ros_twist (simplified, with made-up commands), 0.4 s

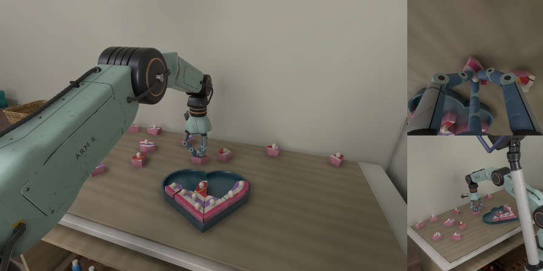R 646 -15 47, 0 -1 -100, 32 -95 1, 10, tips 0 -13 143, 12 6 144, -11 5 144. Base. Camera -73 -270 452, 87 28 -40, 32 -95 2

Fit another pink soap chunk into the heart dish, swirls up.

twist: {linear: {x: -0.008, y: 0.000, z: 0.022}, angular: {x: 0.00, y: 0.00, z: 0.09}}
gripper: {position: 0.000}
thumb: {thumb_x: 0.000, thumb_y: 0.024, thumb_z: -0.017}
index: {index_x: -0.031, index_y: -0.018, index_z: -0.026}
middle: {middle_x: 0.030, middle_y: -0.017, middle_z: -0.027}
cmd_vel: {linear: {x: 0.000, y: 0.000}, angular: {z: 0.000}}
